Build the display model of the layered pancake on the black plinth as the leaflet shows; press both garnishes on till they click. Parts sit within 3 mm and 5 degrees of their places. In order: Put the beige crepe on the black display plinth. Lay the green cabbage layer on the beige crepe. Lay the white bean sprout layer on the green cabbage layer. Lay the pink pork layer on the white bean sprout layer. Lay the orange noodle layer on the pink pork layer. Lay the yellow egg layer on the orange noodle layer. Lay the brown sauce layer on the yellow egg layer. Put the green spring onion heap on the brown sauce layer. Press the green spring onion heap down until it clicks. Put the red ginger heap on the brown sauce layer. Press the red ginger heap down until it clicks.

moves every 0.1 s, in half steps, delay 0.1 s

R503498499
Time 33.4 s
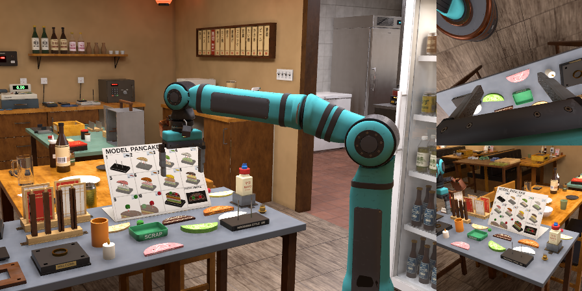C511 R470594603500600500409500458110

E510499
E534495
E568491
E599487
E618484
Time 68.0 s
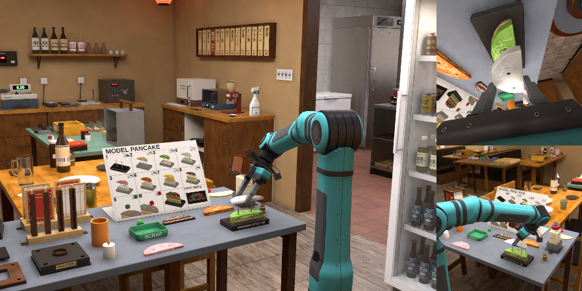C511 R522640688450582471550500413055

R501552498
R499542497
R499532497
R501518498
R501510498
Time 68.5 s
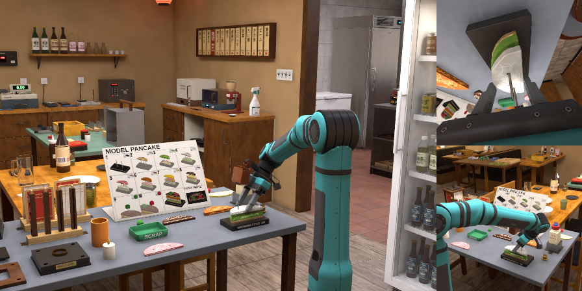C511 R522650688450582471550500414055

hold
hold
hold
hold
R499498497500500500521
hold
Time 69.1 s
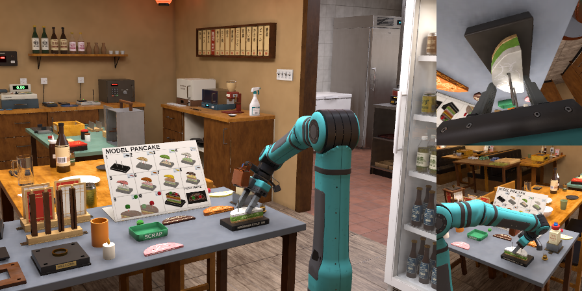C511 R522652688450582471550500414055

hold
hold
R503486499
R508464502
R500442496
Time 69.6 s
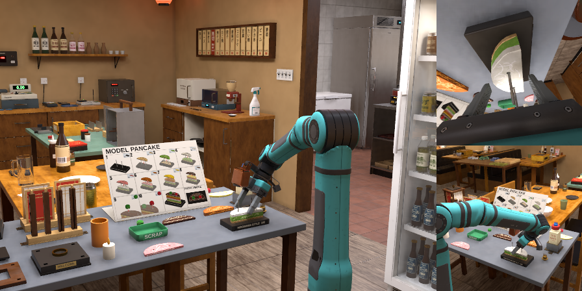C511 R522651688450582471550500414076

R483428481
R455432458
R424448432499498502500
R398470413
R382488401
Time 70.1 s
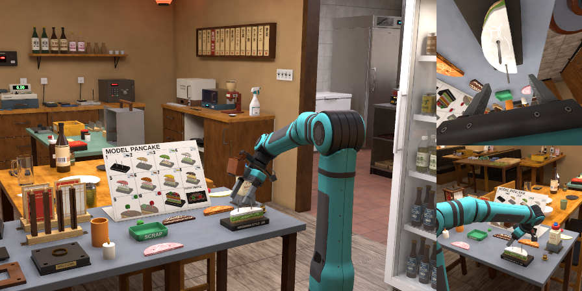C511 R515640682450582471551500414076

R373500392499496502500
R371504388
R371508388498496503500
R371508389
R371508390
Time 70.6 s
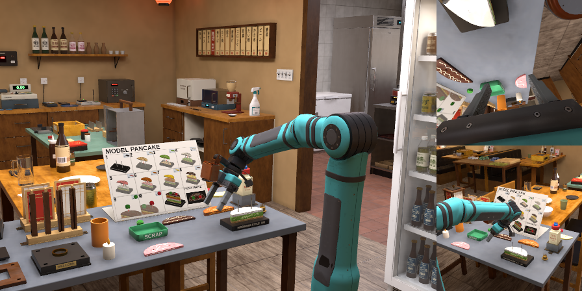C511 R490640661451581469553499415076

R369508388498498503500
R373512390
R379518396498496503500
R394530409
R414544426
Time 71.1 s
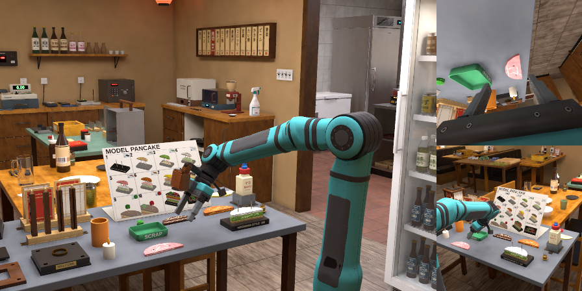C511 R465643640451581468554499416076

R438550445
R464552464
R481542481
R494526491
hold
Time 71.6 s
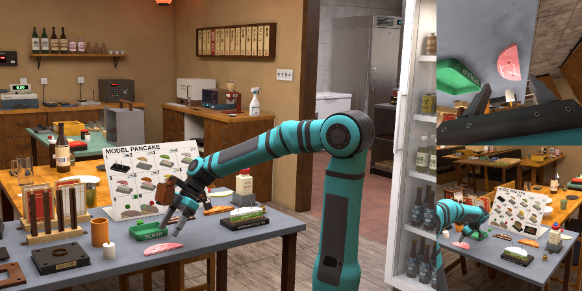C511 R455652632450580467555499416076

R501502498
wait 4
R503498499
hold
hold
R493514493501498503500
R484530487
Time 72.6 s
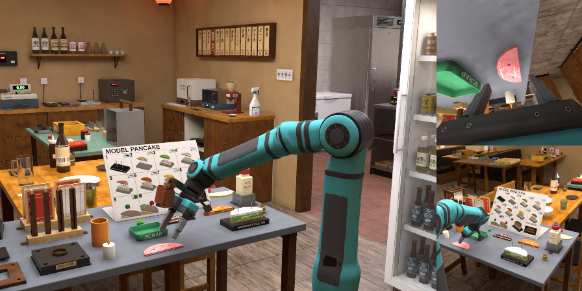C511 R454653631450580467555499416076

R476542482
R473546480
R476540482
R482532483
R489518491
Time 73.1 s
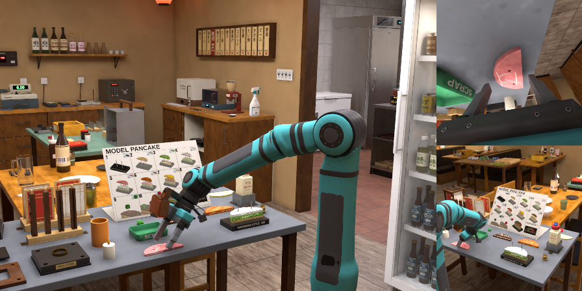C511 R450662628450580467555500417076

hold
hold
R501498498
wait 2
R503498499500500500460
R503498499500500500460
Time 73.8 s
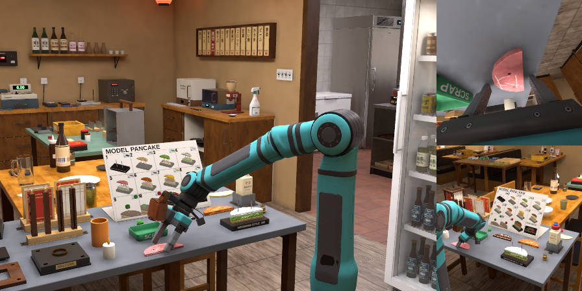C511 R449663627450580467555500417076

R503498499500500500460
R501498498500500500490
R501484498500500500490
R501462498500500500490
R506428502
